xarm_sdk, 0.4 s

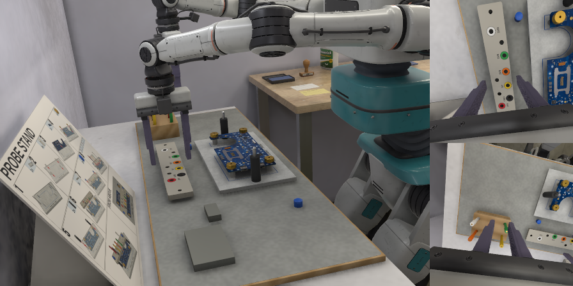R 548 -299 165, 0 0 -100, -17 98 0, 34. L 582 15 59, 0 0 -100, -100 -10 0, 76. Base. Camera 550 1031 461, -7 -93 -35, -99 11 -9
right.set_servo_cartesian([547.5, -298.8, 164.8, -180.0, 0.1, -170.1])
right.set_gripper_position(227)
left.set_servo_cartesian([582.2, 15.1, 58.6, 179.8, -0.1, -84.5])
left.set_gripper_position(507)
base.move(0.0, 0.0, 0.0)

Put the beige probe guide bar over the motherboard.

right.set_servo_cartesian([547.7, -299.1, 164.7, -180.0, 0.1, -170.1])
left.set_servo_cartesian([582.2, 14.9, 49.2, 180.0, -0.2, -84.5])
base.move(-0.1, 0.0, 0.0)
